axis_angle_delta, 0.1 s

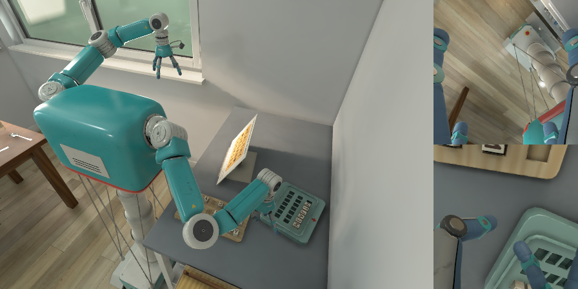R 65 -622 78, -1 0 -100, 81 -59 -1, 28, tips 0 -20 123, 96 0 108, 0 20 124, -91 0 113. L 418 -17 457, 0 0 -100, 0 -100 0, 126, tips 0 73 123, 73 0 123, 0 -73 123, -73 0 123. Base. Camera -476 -656 894, 70 30 -65, 39 -92 0

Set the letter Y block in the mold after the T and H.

right position: -2.6 2.8 -0.2; rotation: 0.03 -0.04 1.00 9.5; gripper: 2.8; thumb: 0.0 0.0 0.0; index: 0.0 0.0 0.0; middle: 0.0 0.0 0.0; ring: -0.2 0.0 -0.2
left position: 0.0 0.0 0.0; rotation: -0.40 -0.92 -0.01 0.1
base: 0.0 0.0 0.0
